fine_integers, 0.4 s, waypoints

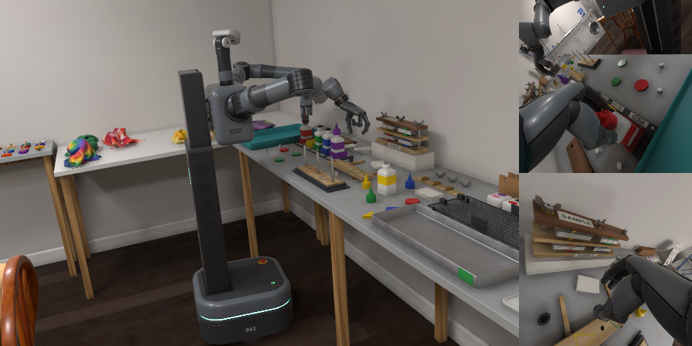R 572 -213 166, -1 0 -100, 75 -66 -1, 43, tips 16 17 124, 26 76 124, 6 77 125, -13 40 67. L 494 319 135, 0 1 -100, 28 96 1, 39, tips 17 -19 123, 26 -74 125, 6 -74 124, -13 -42 57. Base. Camera -246 -2224 669, 17 94 -29, 97 -21 -10
57182,-21332,16637,-28583,-12921,73,4255,1624,1735,12356,2621,7618,12443,560,7661,12485,-1309,4008,6662,49372,31947,13468,4425,31102,140,3873,1658,-1905,12343,2602,-7426,12473,560,-7431,12440,-1350,-4236,5725,0,0,0

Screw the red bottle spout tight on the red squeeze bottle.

58829,-32214,14064,-29440,-10903,30,4252,1635,1728,12358,2644,7649,12439,560,7667,12481,-1320,4039,6633,49219,31823,13538,-8989,30054,115,4338,1661,-1663,12342,2667,-7655,12467,560,-7665,12437,-1335,-4030,6529,3,0,-6
